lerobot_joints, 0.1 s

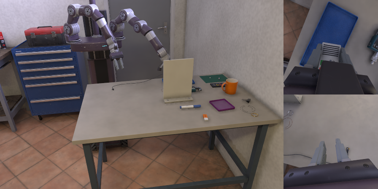R joints -55 27 51 74 80 -22 130, 417 182 971, 58 20 -79, 33 -94 1, 29. L joints 40 55 51 30 -45 37 95, 411 612 873, -10 48 -87, 98 19 0, 49. Torso joints 805. Base. Camera 1977 160 1522, -89 10 -45, 13 99 -4
{"right_j1.pos": -55.2, "right_j2.pos": 27.0, "right_j3.pos": 50.8, "right_j4.pos": 73.8, "right_j5.pos": 79.9, "right_j6.pos": -21.7, "right_j7.pos": 130.1, "right_grip.pos": 31, "left_j1.pos": 40.3, "left_j2.pos": 55.1, "left_j3.pos": 51.0, "left_j4.pos": 30.0, "left_j5.pos": -44.7, "left_j6.pos": 37.5, "left_j7.pos": 95.3, "left_grip.pos": 52, "t1.pos": 804.9, "forward.pos": 0.0, "left.pos": 0.0, "turn_left.pos": 0.0}

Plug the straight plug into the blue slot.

{"right_j1.pos": -55.1, "right_j2.pos": 27.1, "right_j3.pos": 50.7, "right_j4.pos": 73.8, "right_j5.pos": 80.0, "right_j6.pos": -21.7, "right_j7.pos": 130.0, "right_grip.pos": 31, "left_j1.pos": 42.8, "left_j2.pos": 61.8, "left_j3.pos": 46.9, "left_j4.pos": 27.1, "left_j5.pos": -44.6, "left_j6.pos": 36.4, "left_j7.pos": 92.2, "left_grip.pos": 42, "t1.pos": 804.9, "forward.pos": 0.0, "left.pos": 0.0, "turn_left.pos": 0.0}
